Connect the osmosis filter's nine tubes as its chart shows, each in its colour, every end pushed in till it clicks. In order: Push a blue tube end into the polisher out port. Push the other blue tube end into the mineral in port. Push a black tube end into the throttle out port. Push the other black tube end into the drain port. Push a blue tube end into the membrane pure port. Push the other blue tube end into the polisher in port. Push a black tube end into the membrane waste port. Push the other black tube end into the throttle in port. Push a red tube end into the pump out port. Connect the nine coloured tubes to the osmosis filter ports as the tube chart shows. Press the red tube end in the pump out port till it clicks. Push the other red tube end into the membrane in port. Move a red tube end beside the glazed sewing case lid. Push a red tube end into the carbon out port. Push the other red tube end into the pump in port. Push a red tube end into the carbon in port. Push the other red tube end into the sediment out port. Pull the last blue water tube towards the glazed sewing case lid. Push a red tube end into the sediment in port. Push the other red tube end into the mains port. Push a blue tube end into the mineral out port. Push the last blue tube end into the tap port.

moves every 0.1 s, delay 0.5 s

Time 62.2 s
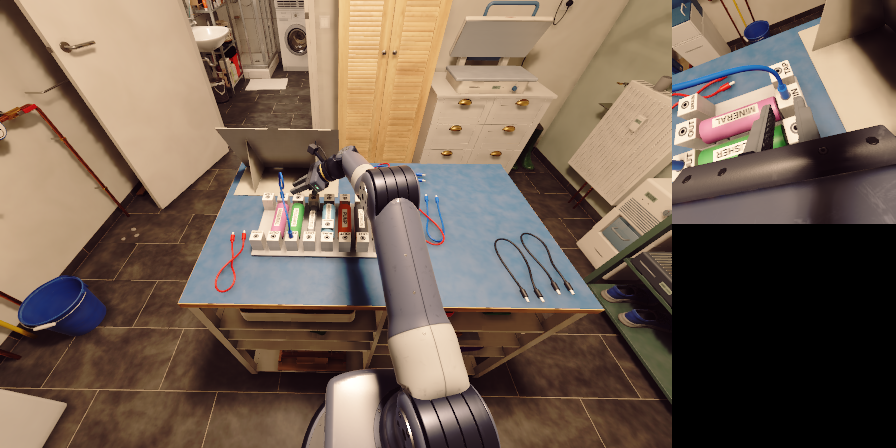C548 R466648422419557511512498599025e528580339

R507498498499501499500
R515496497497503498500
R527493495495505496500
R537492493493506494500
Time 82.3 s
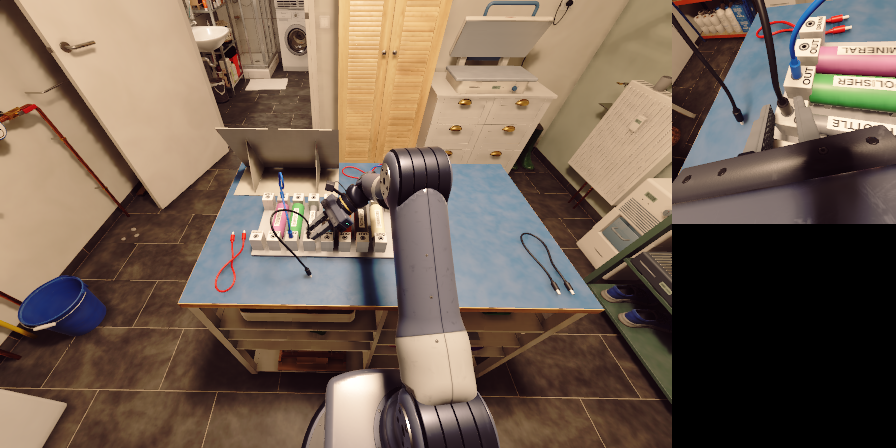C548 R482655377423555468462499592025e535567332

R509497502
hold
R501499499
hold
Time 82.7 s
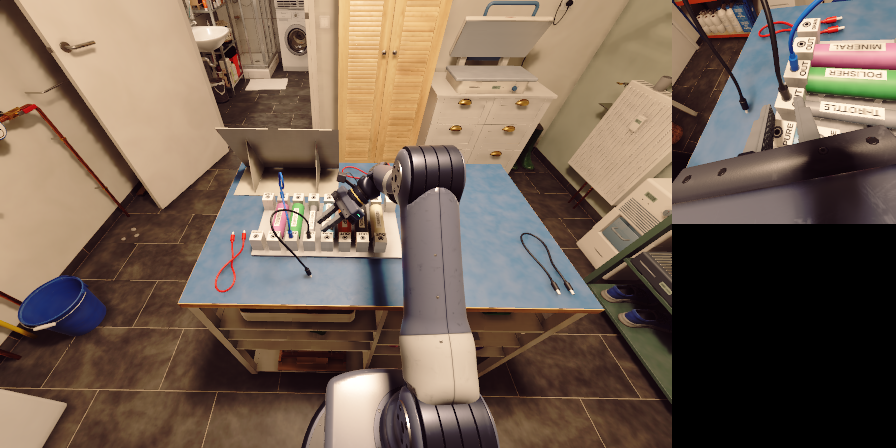C548 R491650381423555468462499592025e540566332

hold
R503497500500501499500
R508494502500503498500
R516490504500505495500
R524486505499508493500
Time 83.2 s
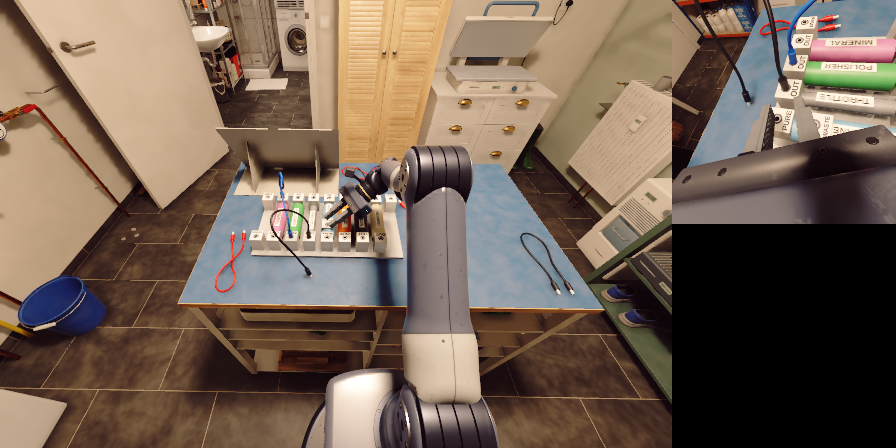C548 R496648383423555468462499592025e542566332

R526485500499511491500
R525485493499513489500
R516490482499514488500
R505499472499515488500
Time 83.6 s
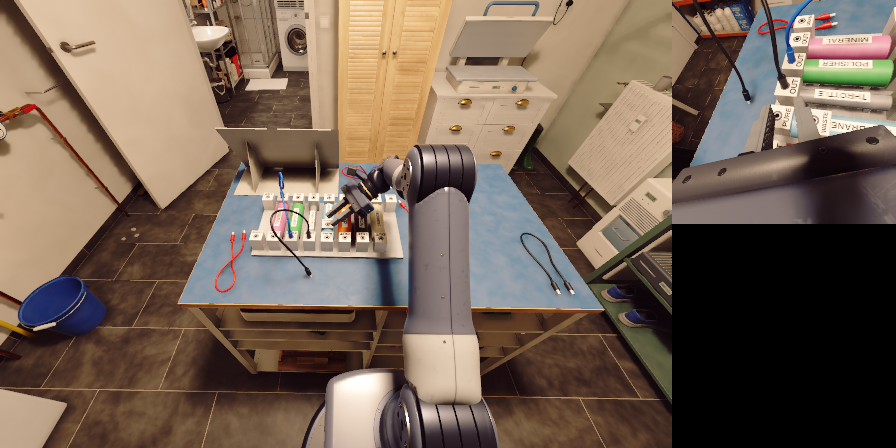C548 R498646383423557471464500593025e543565331

R493509464499514489500
R485516461499513489500
R479522461499513489500
R476526463499513489500
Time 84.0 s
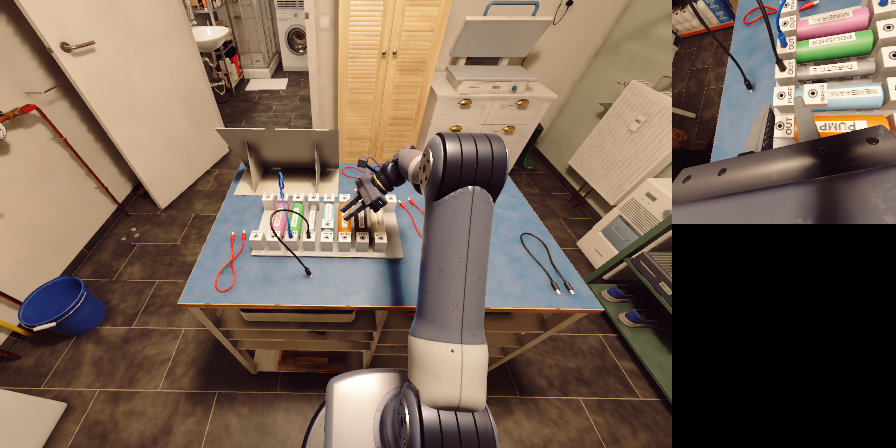C548 R508640383428568482481506598025e546556323

R476528467499512490500
R476528472500510491500
R478527479500508493500
R482524485500506495500
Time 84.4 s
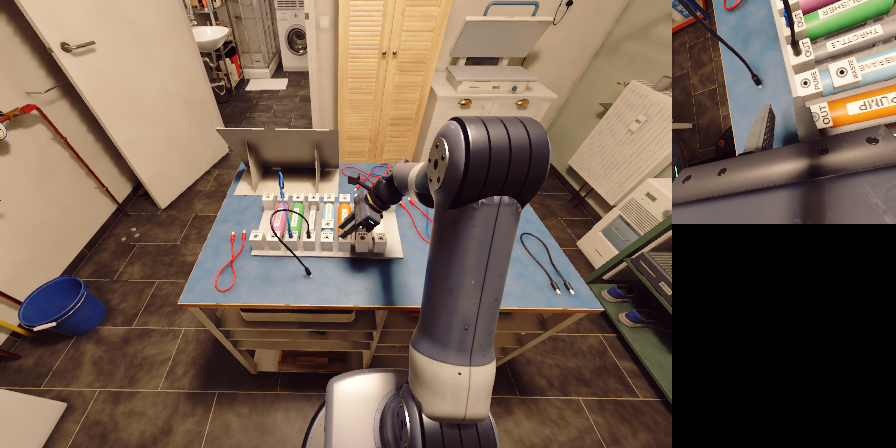C548 R504645367439579495504509600025e543544308

R488518491500504497500
R492511496
R496505498
hold
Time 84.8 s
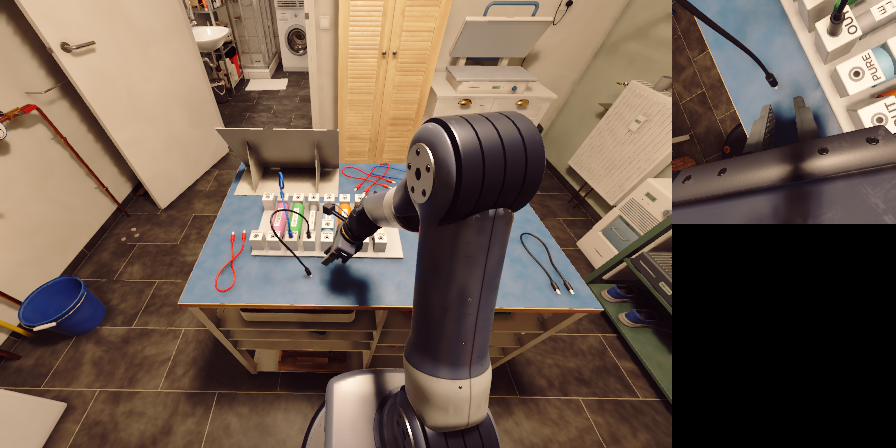C548 R494658354451587504522508597025e535539301

hold
R497502502
R492506503501500500500
R488508504
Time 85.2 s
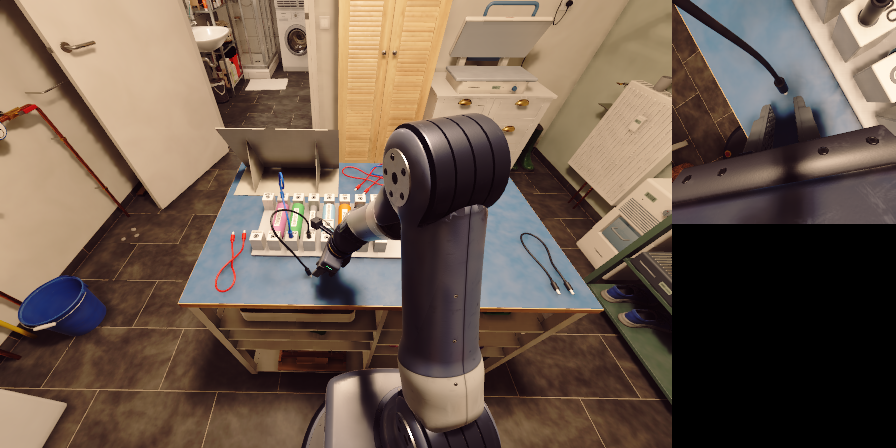C548 R489665350455589507527507596025e529541303

R487508504501500501500
R489506503
R492504501
hold
R500500500
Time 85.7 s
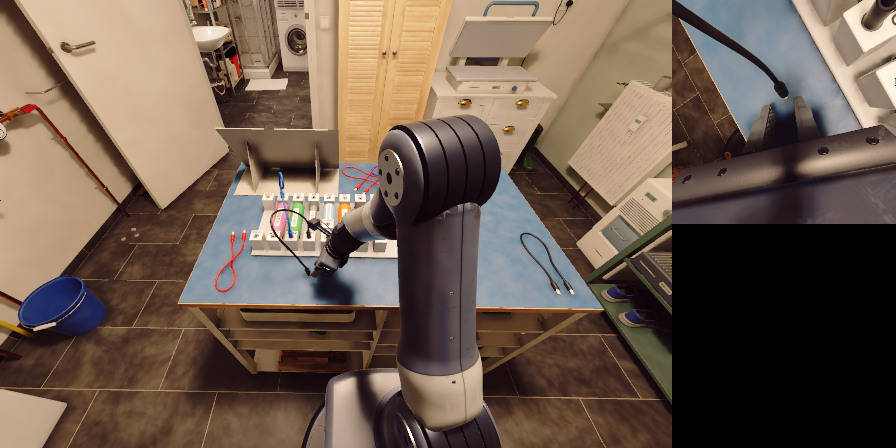C548 R487667351455589507527506596025e528542304

R501499500500500500475
hold
hold
hold
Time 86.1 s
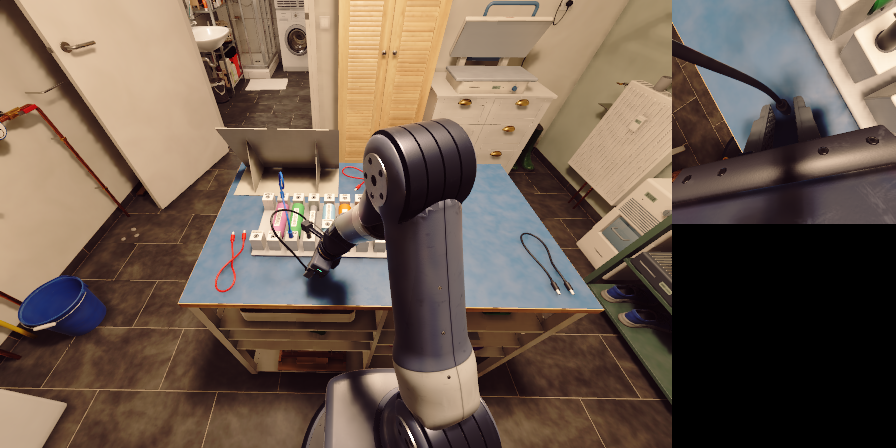C548 R482670353454589508527506596025e525545307

hold
hold
hold
hold
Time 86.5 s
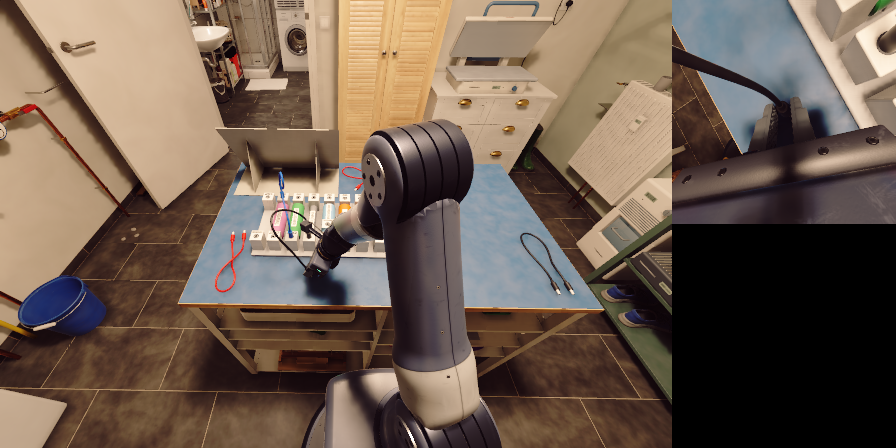C548 R482670353454589508527506596014e525545307

R500496499501500500500
R500491499502501501500
R500482499504502502500
R499475499506504502500
R496469500507507503500
R493468502508510504500
R492470504509513505500
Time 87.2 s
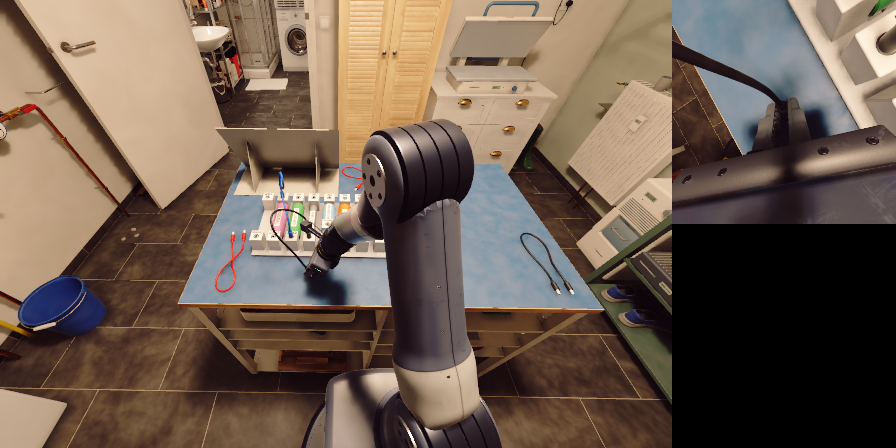C548 R482669353454589508527505596012e525545307

R491475505508515505500
R491481507506516505500
R490485508505517505500
R490489508504517505500
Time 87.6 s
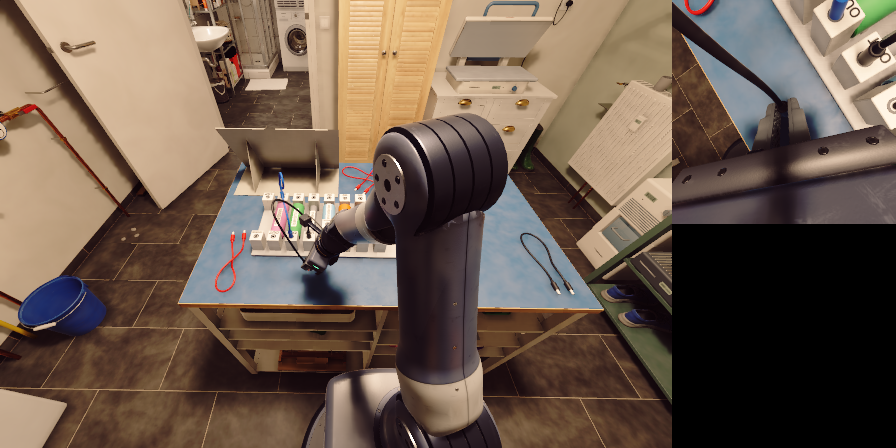C548 R481659353452586518533499594012e527539298

R490492509504517504500
R489494510503518504500
R488495510502519504500
R488495510502518504500
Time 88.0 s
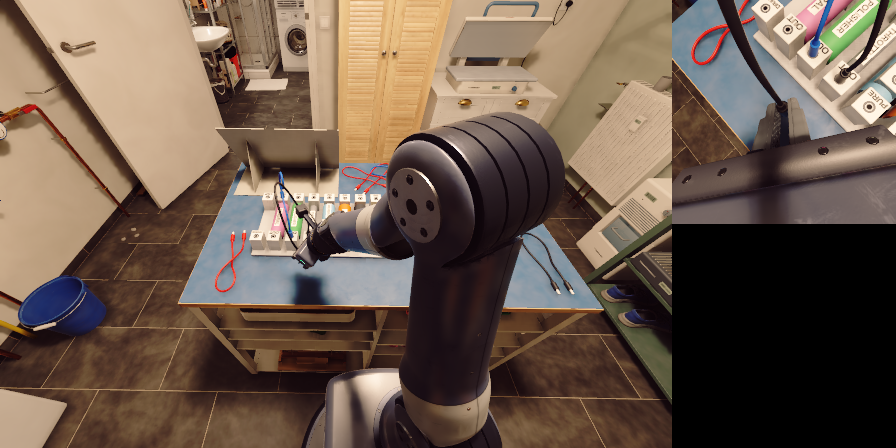C548 R477649356453579538553491584012e528534287

R487496511502518503500
R484496512501518504500
R481495514501518505500
R478497515502518505500
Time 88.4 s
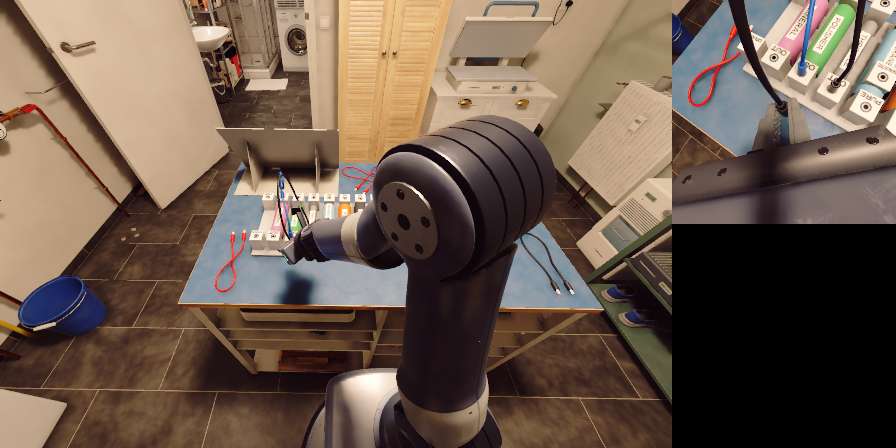C548 R472645360461574554574491566012e525534285

R477501515501517504500
R479505513500514503500
R483509510499510502500
R489509505499506501500
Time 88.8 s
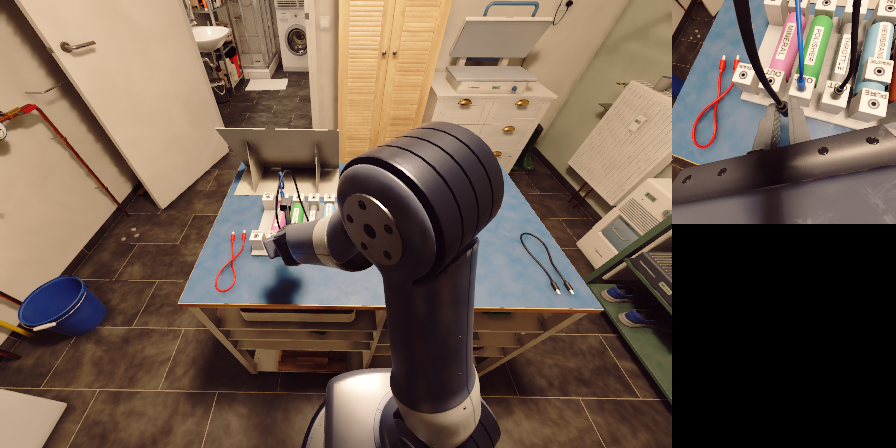C548 R466644364473571565590494543012e518537286

R496507502500504500500
hold
R500500500500500500500
hold
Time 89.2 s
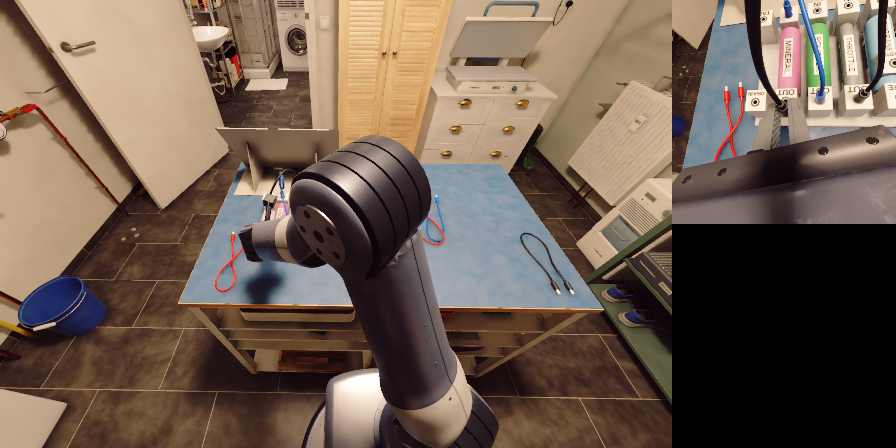C548 R456645371487569571598499519012e507542291

hold
hold
R496500502
R491501505
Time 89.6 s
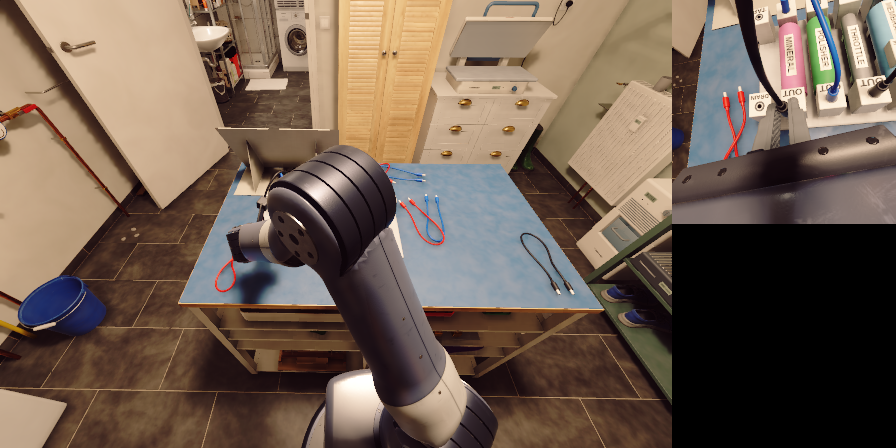C548 R453648372492570571599500512012e503545293

R485503508
R480503510500500501500
R480504510
R483504509
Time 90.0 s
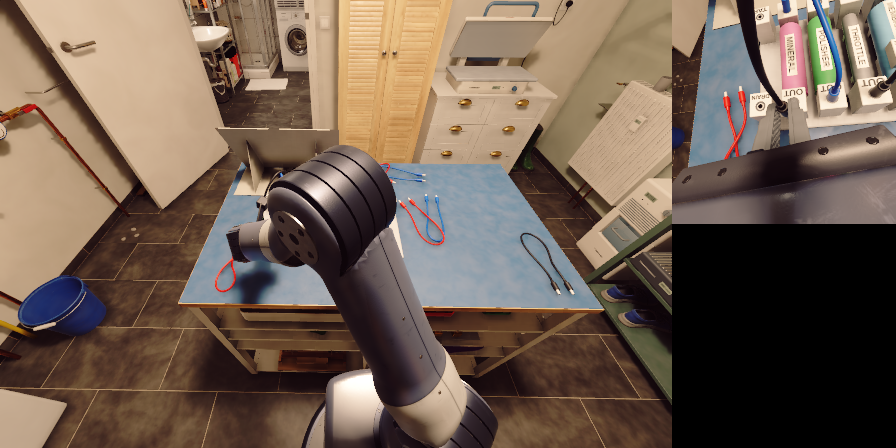C548 R452648373491570571599500513012e503545293

R491505505
R497505501
hold
hold
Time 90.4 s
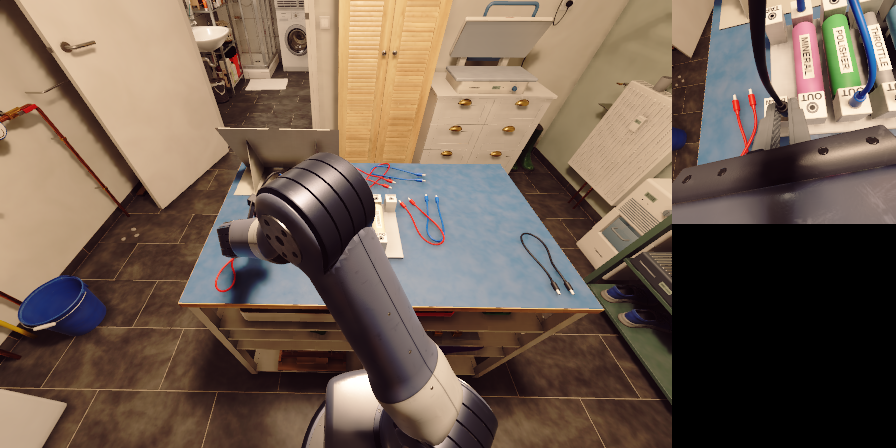C548 R445650376491570571599500513012e499549296

R501499500
hold
hold
hold
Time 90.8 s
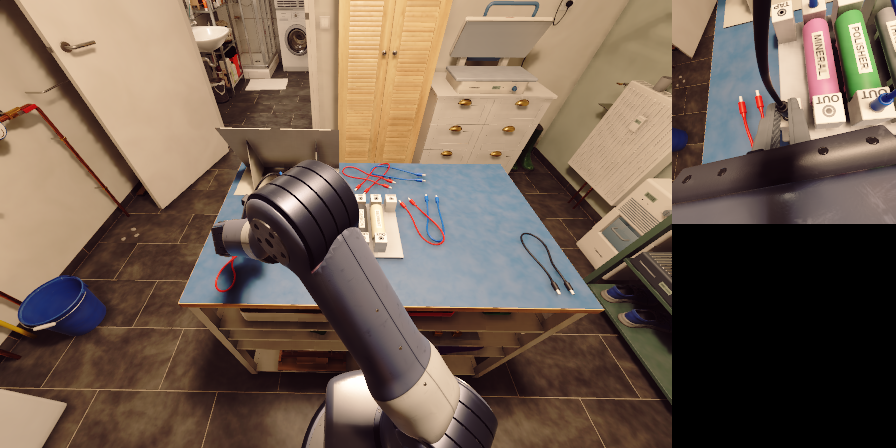C548 R441652378491570571599500513012e495553298

R501500499
R501502499
R501503499
R501504499
R501505499
R501506500500499500500
R501507500
R501508500500500500500
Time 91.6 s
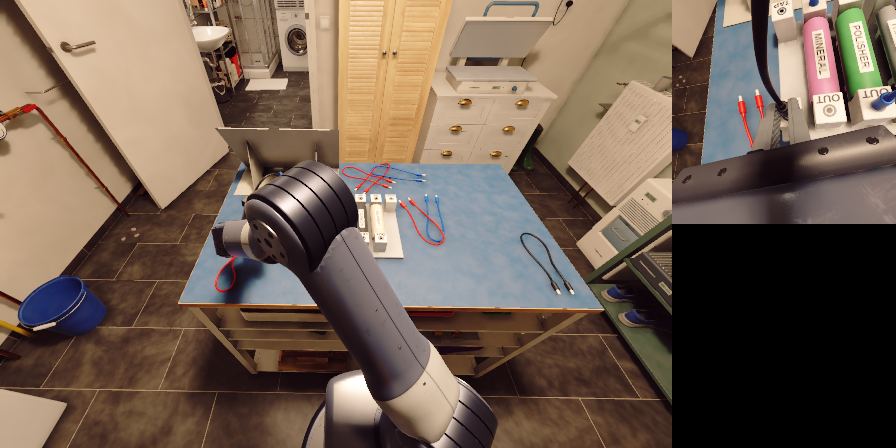C548 R441653378491570571599500513012e495553298

R501508500
R501509500
R501511500
R501512500
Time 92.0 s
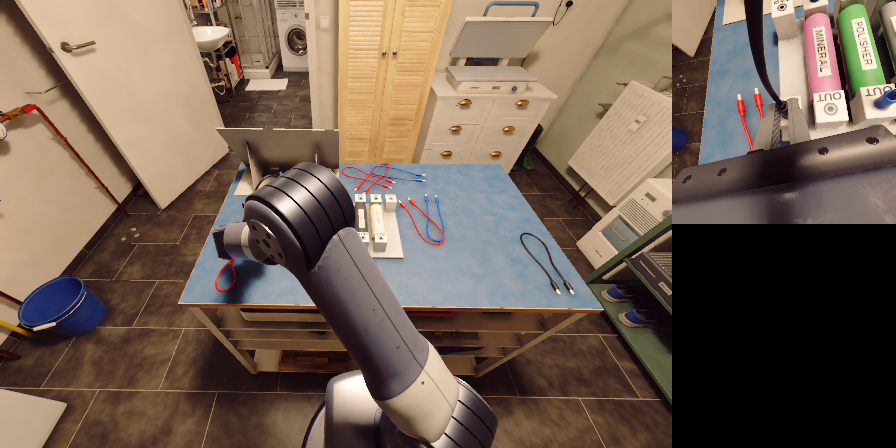C548 R441655378490570571599500514012e494554299

R501512500
R501514500
R500500501500500500500
R501500500498500500500
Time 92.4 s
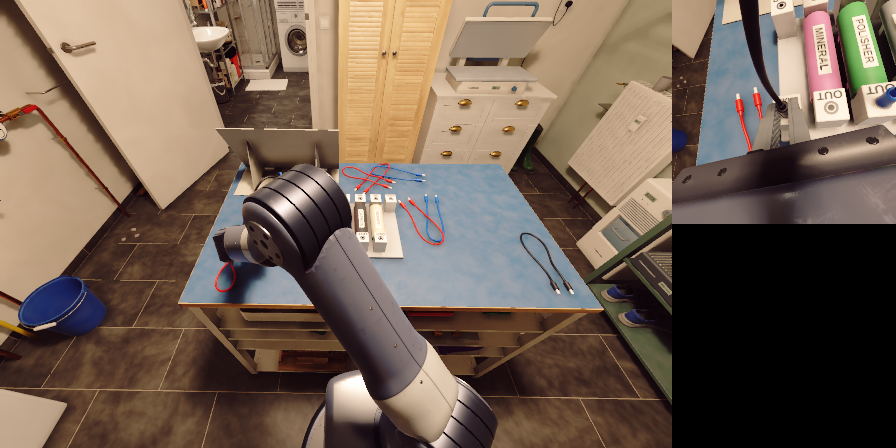C548 R441656378490569572599500513012e493555299

hold
hold
hold
hold
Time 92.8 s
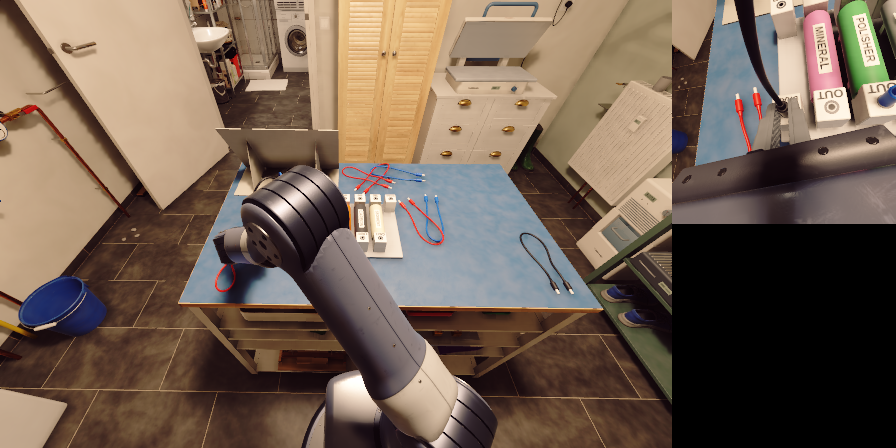C548 R440657379490568573599501513012e492555300

R501500500500500500513
hold
hold
hold
R501499499
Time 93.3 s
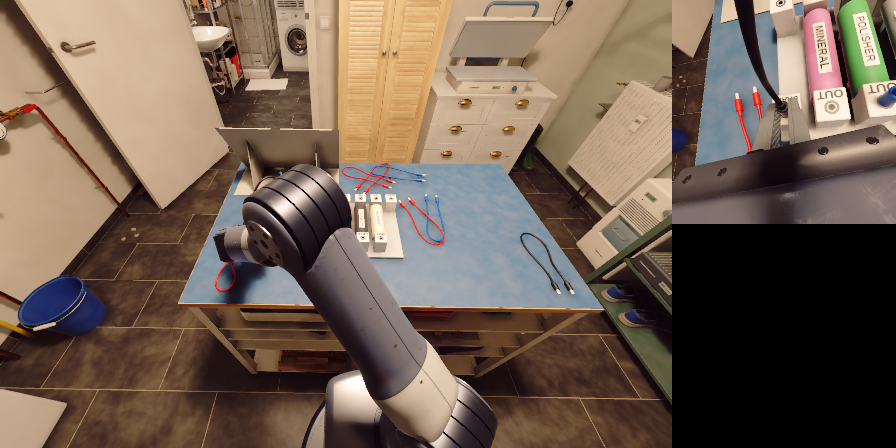C548 R441656378490569572599501513012e493555299

R502497496
R502494493
R502487487
R503482482
R504479478499500500500
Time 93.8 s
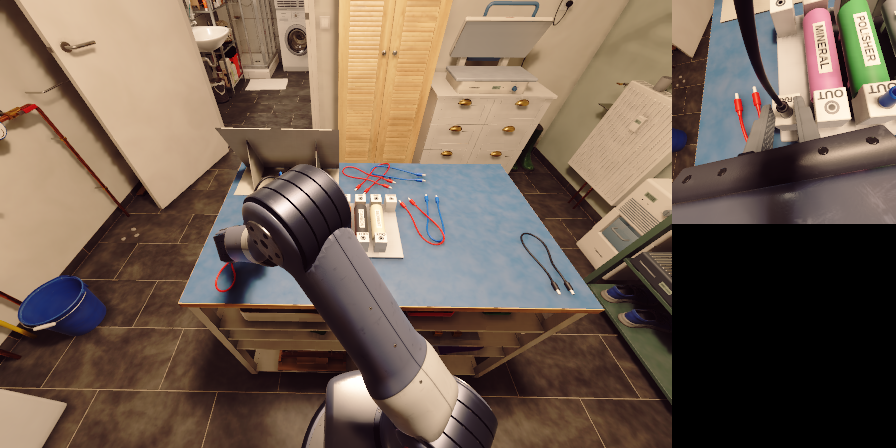C548 R441657378490569572599501513025e493555299

R504477477
R503480480
R503487486
R502493493
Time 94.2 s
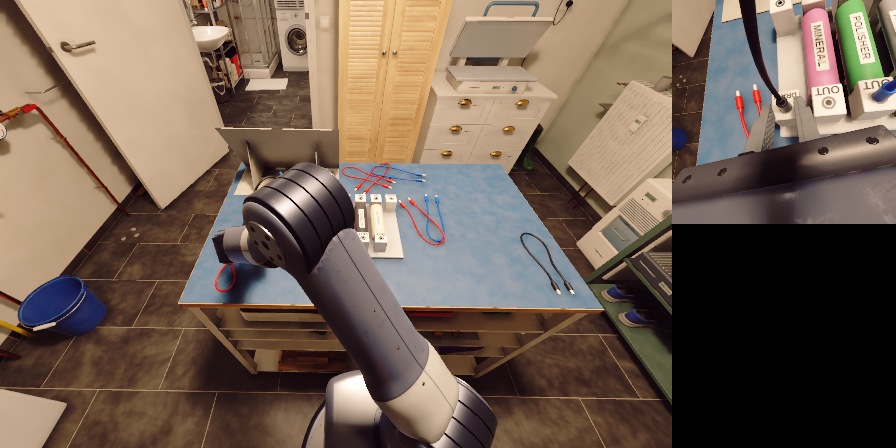C548 R441654375490569572599501513025e495552297

R501497497
hold
hold
hold
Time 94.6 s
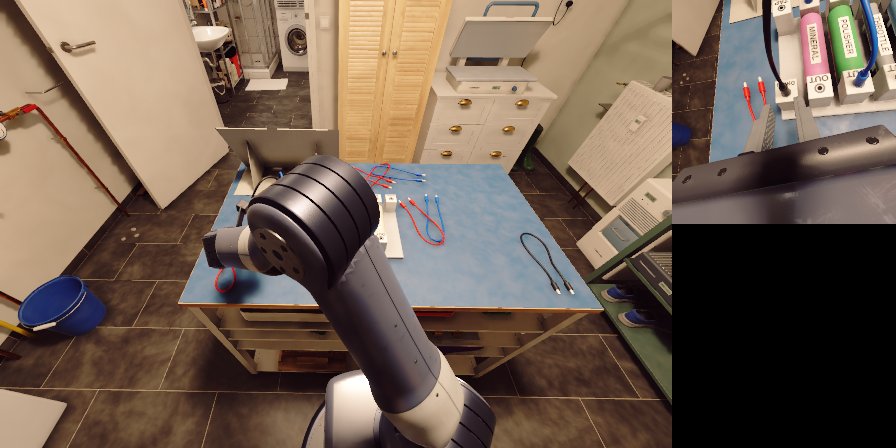C548 R443645366490570571599501513025e499546290

hold
R501497497501498499500
R502493493502495498500
R502488488502492497500
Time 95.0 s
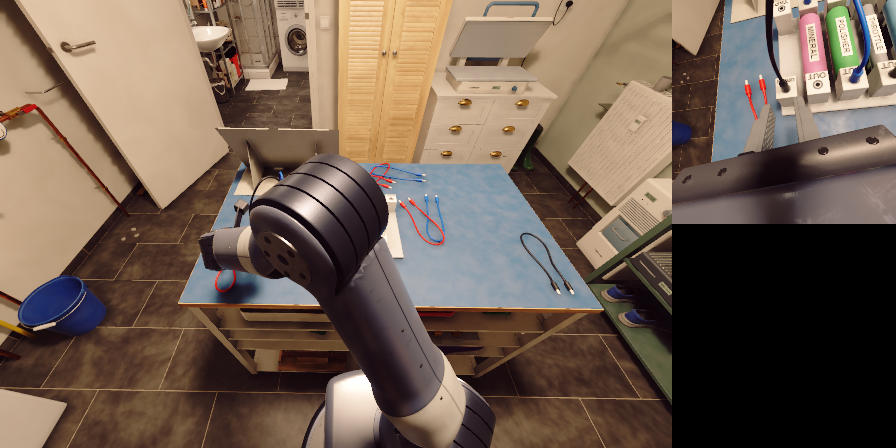C548 R443643365490570571599501513025e500544288

R503483485503489496500
R504480481505486495500
R506478478506484494500
R507477478506483493500
R508477480506483493500
R510478482507484493500
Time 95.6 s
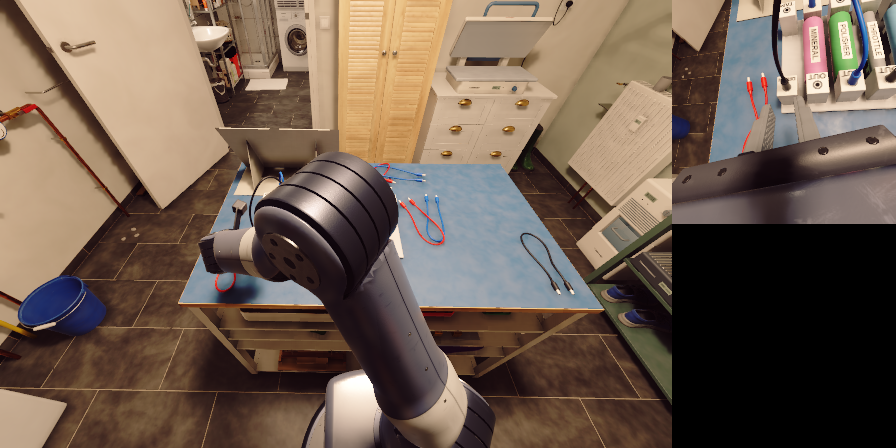C548 R443641362487569572598497520025e503542286

R512479483508484493500
R514479485508485493500
R517480487508486493500
R520482490509486492500
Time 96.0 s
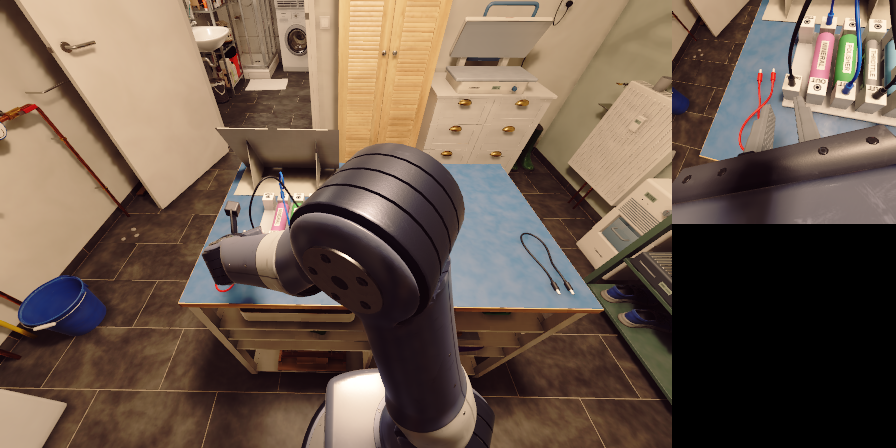C548 R445632353476564573590486541025e512536278

R523482493510486491500
R527484496510488490500
R531485500511489489500
R535488505511491488500
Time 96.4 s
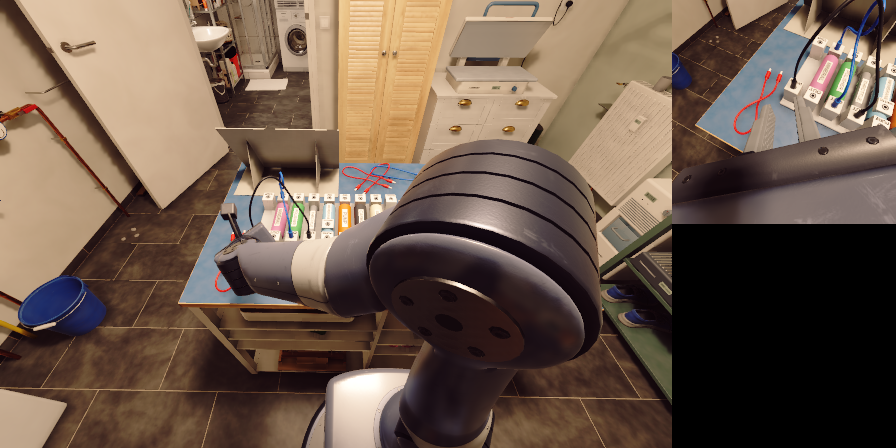C548 R450622346465559573575472559025e524531270

R539491509511493487500
R544493515510495486500
R548496520509497485500
R549500523508499484500
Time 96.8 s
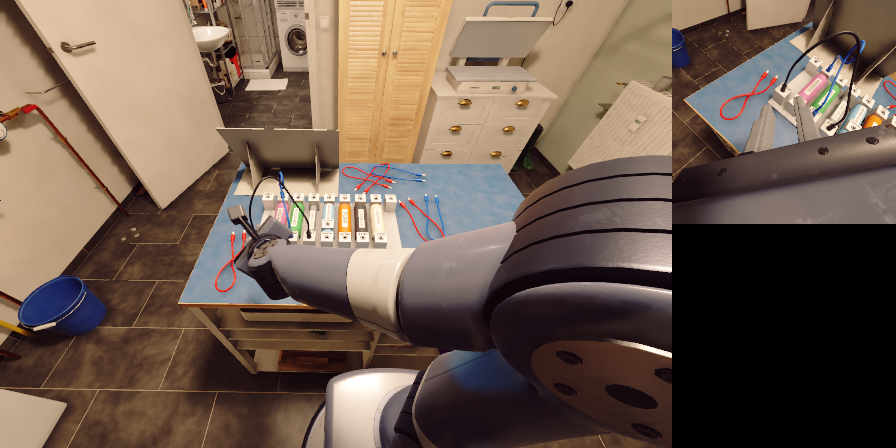C548 R459615343458554573557454568025e537529262

R550503526507500482500
R550505528505500481500
R550507530504499481500
R548509530502499482500
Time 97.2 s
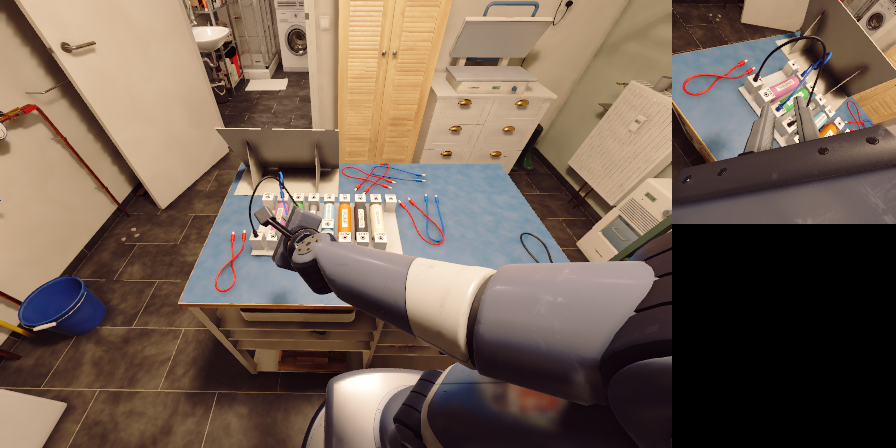C548 R476610347459550576538433564025e547529254

R545511529501499483500
R528507518500500489500
hold
R501500500
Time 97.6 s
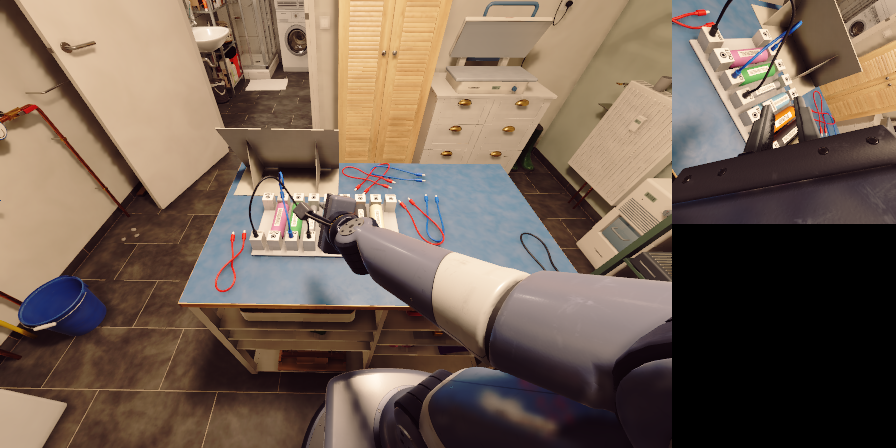C548 R497611358470551580517420557025e546529251

hold
R503501502500500498500
R519507514499498492500
R535512526498497485500
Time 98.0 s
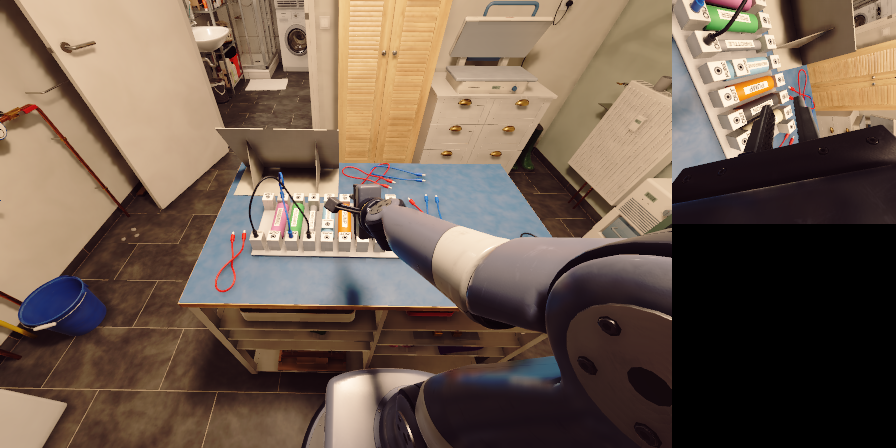C548 R514615368480556581497417556025e542529257

R542515532498495482500
R542516531497494482500
R542517531496493483500
R540518531496492483500
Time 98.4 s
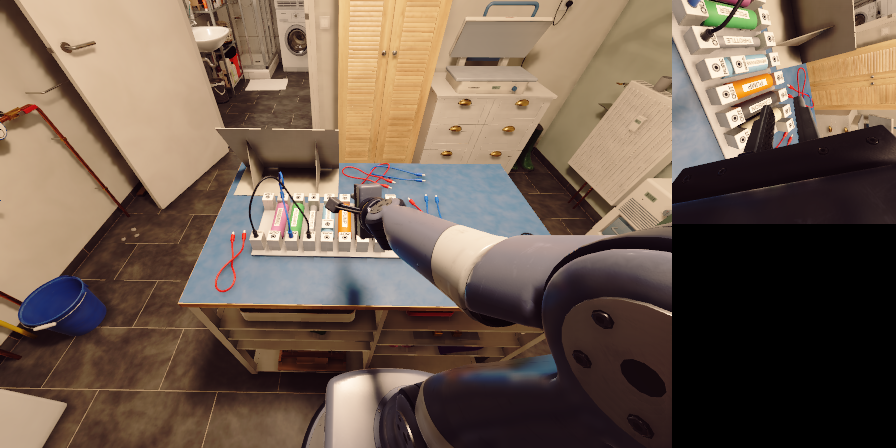C548 R515615369481556581495417556025e542529258

R538518531496491484500
R537519531496490484500
R536519530497490485500
R535519530497490485500
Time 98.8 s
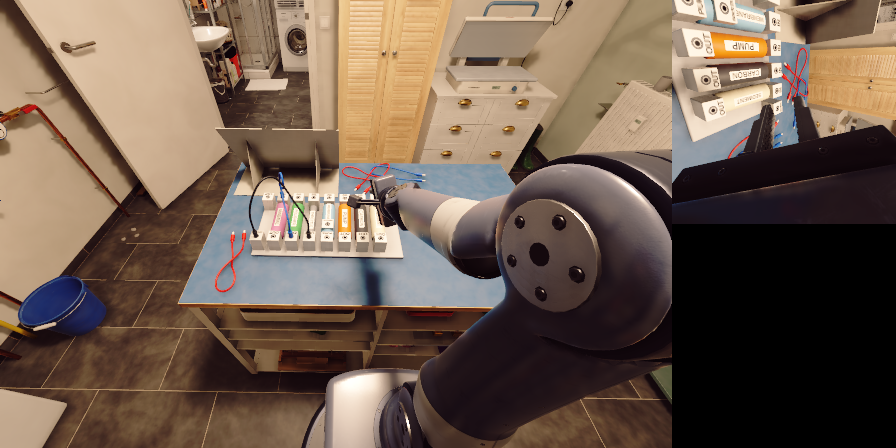C548 R531621381489562578472423557025e541530271

R534519529496489485500
R532519529496488486500
R532520529497488486500
R531520529497488486500
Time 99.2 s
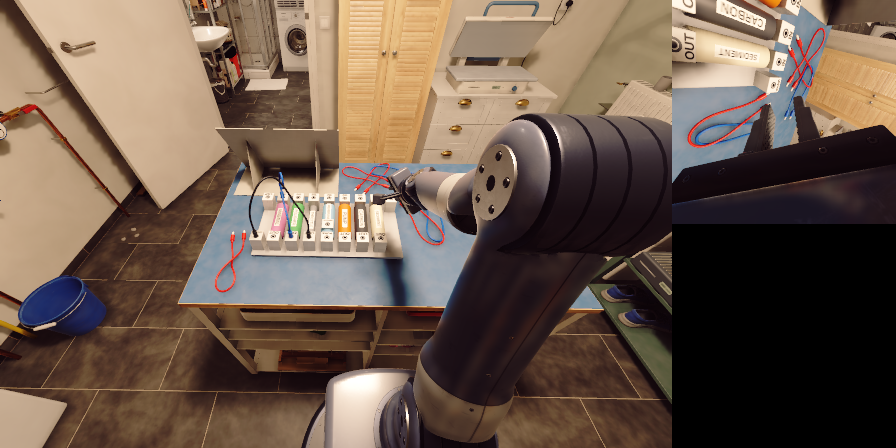C548 R547629395494569573446437556025e545534288

R531520529497488486500
R531521529497488486500
R530523527497488486500
R529525527497489486500
